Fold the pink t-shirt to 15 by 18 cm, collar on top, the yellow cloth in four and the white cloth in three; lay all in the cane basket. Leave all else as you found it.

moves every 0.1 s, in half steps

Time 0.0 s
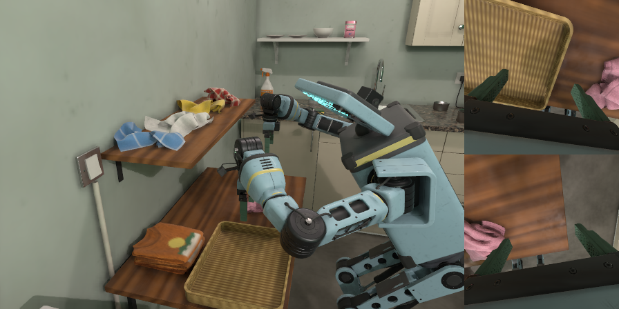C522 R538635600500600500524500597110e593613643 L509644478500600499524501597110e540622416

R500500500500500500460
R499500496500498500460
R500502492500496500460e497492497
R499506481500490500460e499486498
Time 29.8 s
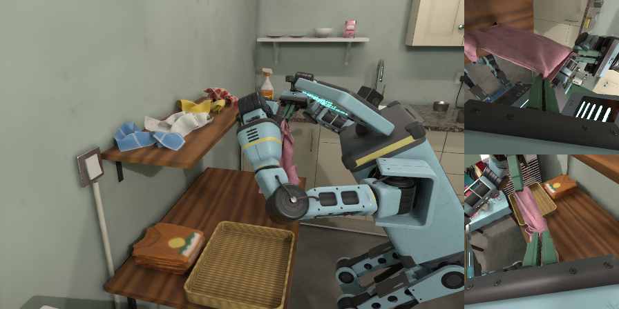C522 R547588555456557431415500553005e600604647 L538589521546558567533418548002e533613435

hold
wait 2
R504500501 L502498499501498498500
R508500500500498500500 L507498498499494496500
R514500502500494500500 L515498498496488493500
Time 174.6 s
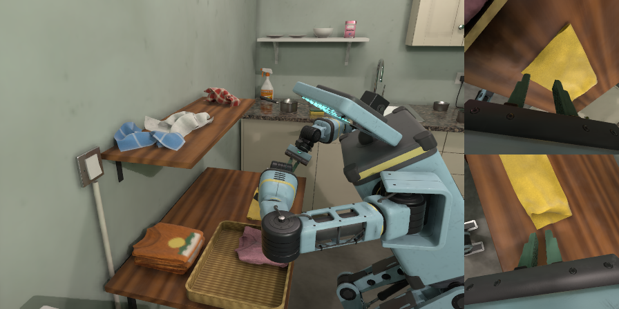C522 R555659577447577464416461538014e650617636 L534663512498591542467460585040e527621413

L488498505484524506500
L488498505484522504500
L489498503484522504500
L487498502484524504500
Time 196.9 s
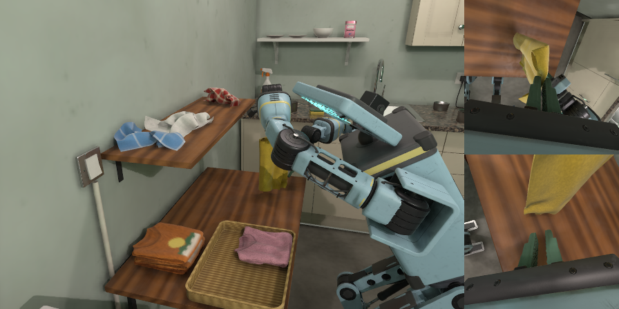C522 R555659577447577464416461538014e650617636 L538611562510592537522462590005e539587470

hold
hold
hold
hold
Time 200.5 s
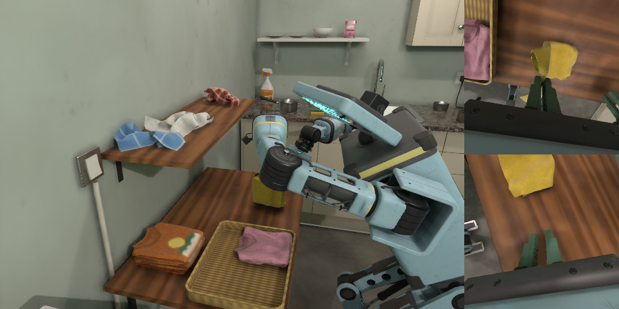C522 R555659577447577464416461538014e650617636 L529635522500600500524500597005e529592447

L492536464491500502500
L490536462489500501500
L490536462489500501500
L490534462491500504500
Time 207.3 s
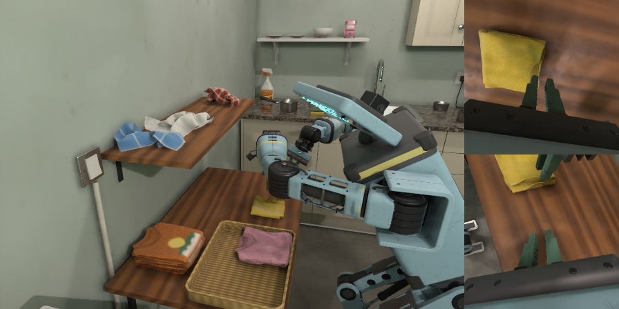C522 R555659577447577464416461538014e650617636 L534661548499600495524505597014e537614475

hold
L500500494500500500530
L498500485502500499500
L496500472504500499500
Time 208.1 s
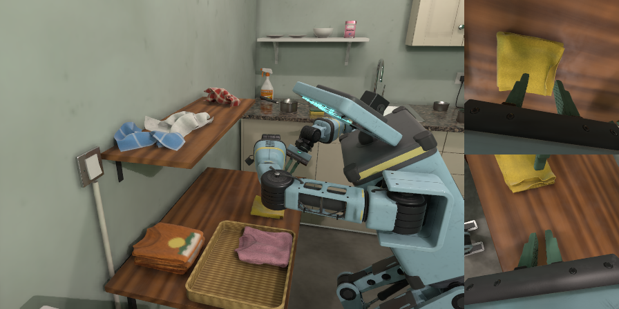C522 R555659577447577464416461538014e650617636 L532661537500600502524498597044e530616460

L490500449509500496500e480504432
L489500451509500496500
L489504451509500496500
L489518453511500497500
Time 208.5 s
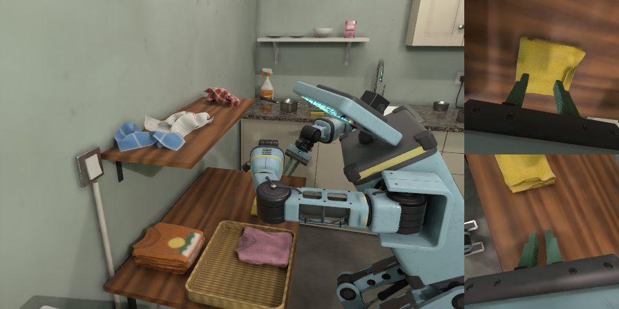C522 R555659577447577464416461538014e650617636 L530662526502600509523490597044e526618445

L490528455511500499500
L492534471507500498500
L496534486
L499528496
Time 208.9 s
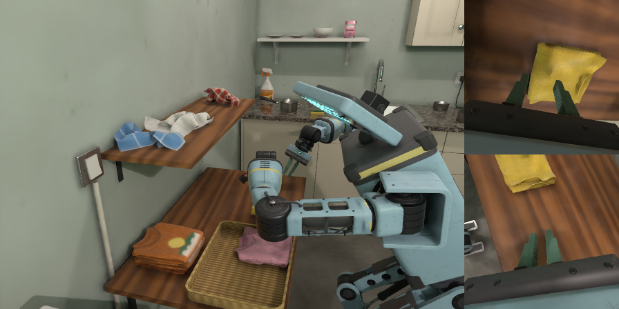C522 R555659577447577464416461538014e650617636 L528668519504599515523485596044e525624435

L501518498500500500500
L500510500
hold
L500500500
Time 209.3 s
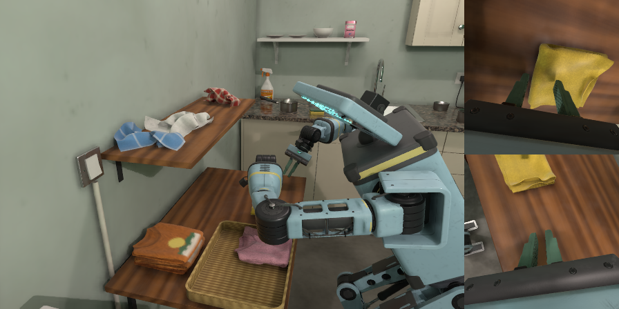C522 R555659577447577464416461538014e650617636 L528671519504599515523485596044e525626435

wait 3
L500502500
L500506500
L500508500
L500508500502498501500
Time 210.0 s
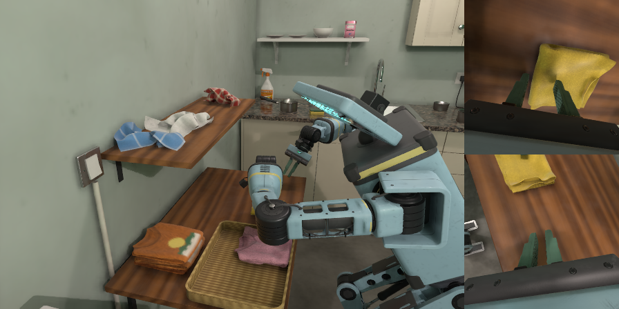C522 R555659577447577464416461538014e650617636 L528672519504599515523485596044e525626435

L500510500
L500510500
L500508500
L500508500
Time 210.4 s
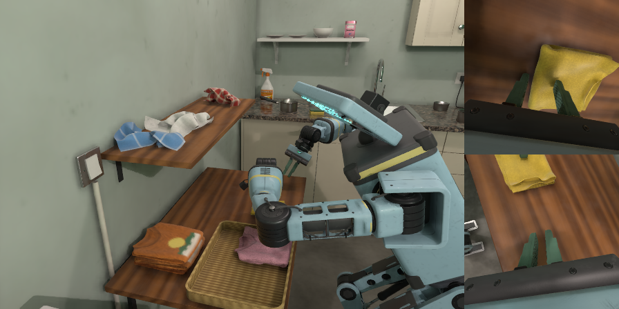C522 R555659577447577464416461538014e650617636 L528674519503599516522484596044e525628434

L500508500
hold
hold
L499502502502500499496
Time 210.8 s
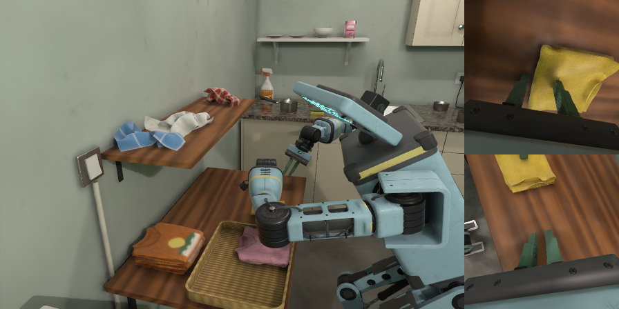C522 R555659577447577464416461538014e650617636 L528675519503599516522484596044e525628434

L501502504
L501502504504500499495
L500504506506500500500
L501502504507500498496
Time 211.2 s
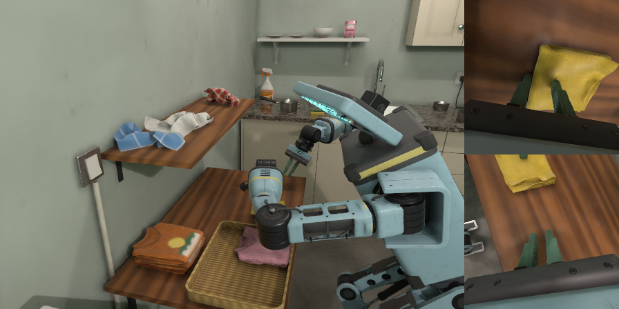C522 R555659577447577464416461538014e650617636 L528675520504598519522481596031e526629433

L500504506507500498500
L502504507509500498496
L502504509509500498500e500500487
L502504507509500496496e500500487
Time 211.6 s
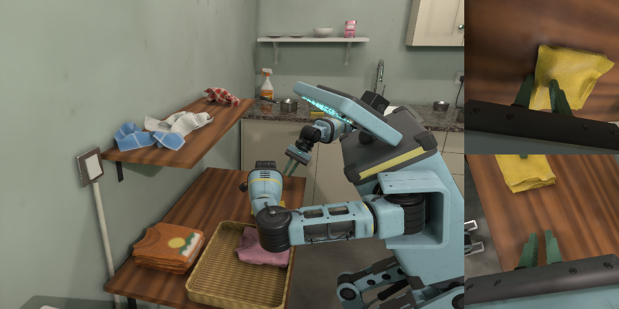C522 R555659577447577464416461538014e650617636 L528674521505597524522476595024e526629431

L502504509509500496500
L502504507511500497496
L502504509513502498500
L502504507511502497496
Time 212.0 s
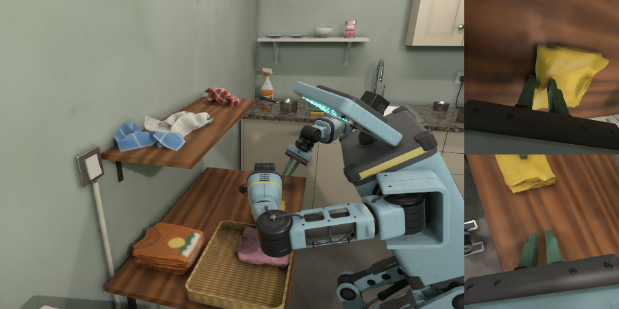C522 R555659577447577464416461538014e650617636 L529674522507595531522468592018e526631429

L502504509511500497500
L501504504507500498496
hold
L501504502502500501496
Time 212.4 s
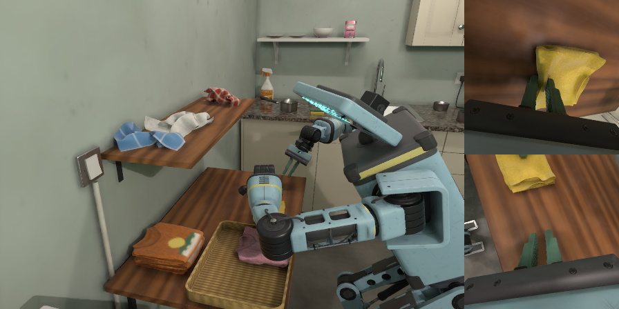C522 R555659577447577464416461538014e650617636 L529674522508594534521465591014e526632427

hold
L501504502500500500496
hold
hold
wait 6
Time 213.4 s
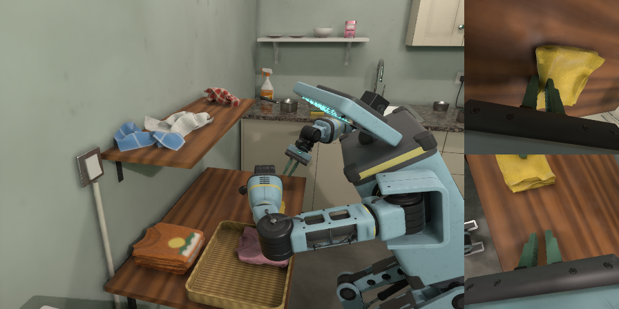C522 R555659577447577464416461538014e650617636 L529674522508593535521464591013e526632427

L499496502
L501488504498500499500
L502472507496500499506
L502458509496500501500
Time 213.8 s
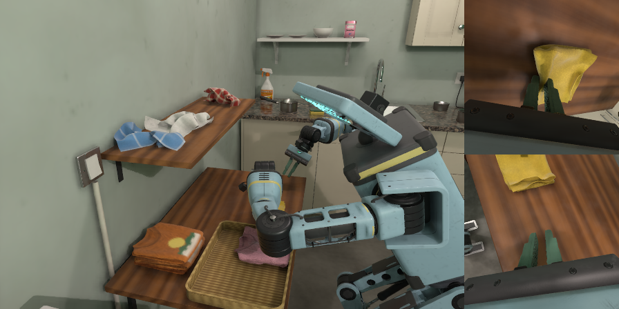C522 R555659577447577464416461538014e650617636 L529670523508594533521466591011e526631429

L500446506493500502506
L501438502492500500500
L502432499491502502506
L500430494491502504500
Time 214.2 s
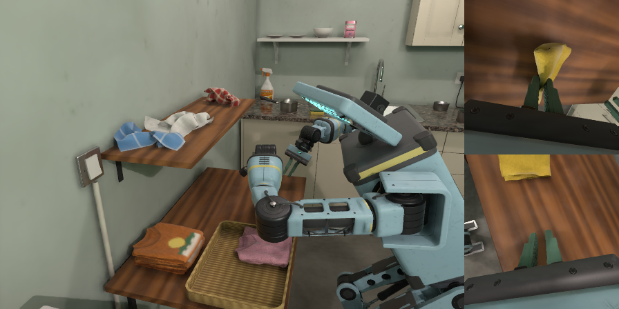C522 R555659577447577464416461538014e650617636 L530656524507596528522471593010e525623433

L500428492489502503500
L501430488489502501500
L500436485489500501500e501450511
L499444481489500503500e502454507
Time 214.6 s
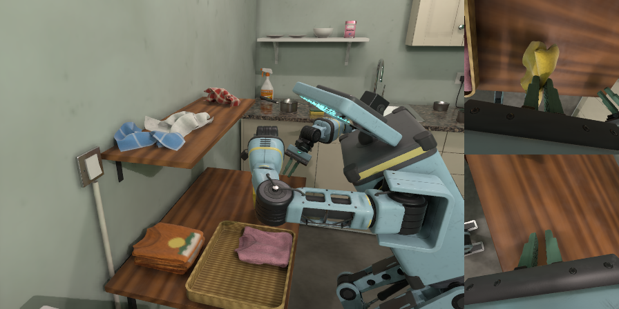C522 R555659577447577464416461538014e650617636 L529642521506598520523479595010e525612436

L500456479491502504500e502466499
L499468475491502502500e502474492
L497476462491500502500
L494478448491500502506
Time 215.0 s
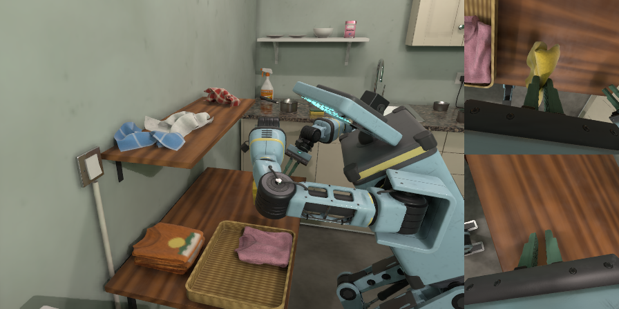C522 R555659577447577464416461538014e650617636 L529635514504599513524486596010e525606435

Re500502500 L493480438491500502500e504470451
L491482431491500502500e509462442
L490484426493500502500e510472436
L489488424493500502500e515470436
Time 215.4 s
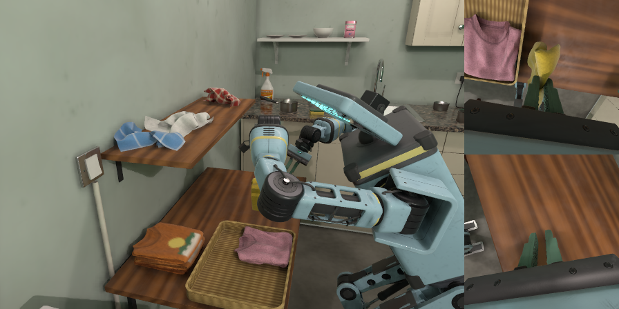C522 R555659577447577464416461538014e650617636 L527631498502600508525492597010e526600422

L489494424491500502500e517476436
L490496426491500502500
L489496430492500500500e515494448
L490500433492500500500e522480446
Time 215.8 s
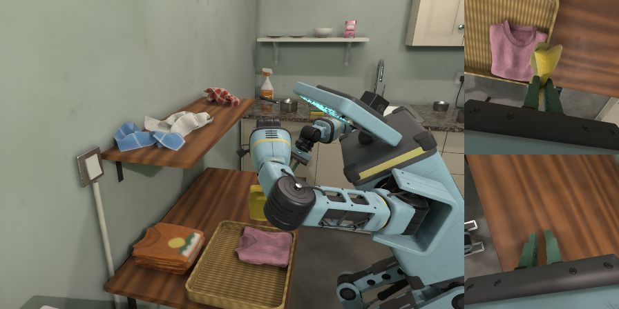C522 R555659577447577464416461538014e650617636 L524630482501600502525498597009e530596409

L490502435493500502500e523486444
L490502435493500502500e519502447
L489504432493500502500e523498450
L489504432493500502500e527492450
